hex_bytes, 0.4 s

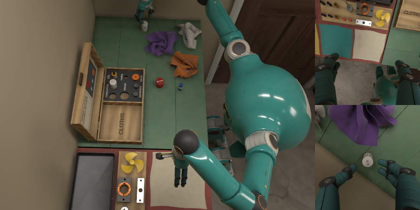R -17 1260 1151, 1 100 1, -72 1 -69, 48, tips 0 -33 145, 12 32 146, -12 32 146. L 114 1031 271, 0 100 0, -7 0 100, 126, tips 0 75 145, 12 -74 147, -12 -74 147. Base. Camera 2126, 4 90 44, 100 -4 0

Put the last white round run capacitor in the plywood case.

7F37FE8138008008009DF800800800800800800800800800800800800800800800000800800800800800800800800800800800800
